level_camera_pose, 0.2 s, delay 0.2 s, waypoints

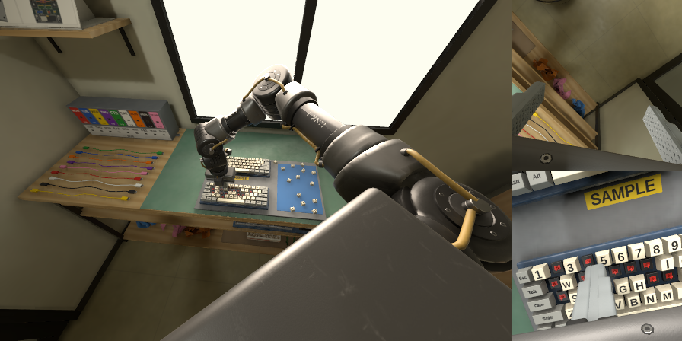R -135 617 434, 2 99 15, 100 0 -10, 0. L -585 261 2, 0 100 0, -84 0 -54, 110. Head -33 50. Camera 1456, 0 77 64, 100 0 0
R466654358502599515600500490000 L354565250500600500416500446110 E500500

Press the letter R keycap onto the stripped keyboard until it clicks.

R466659358502599515600500490000 L354565250500600500416500445110
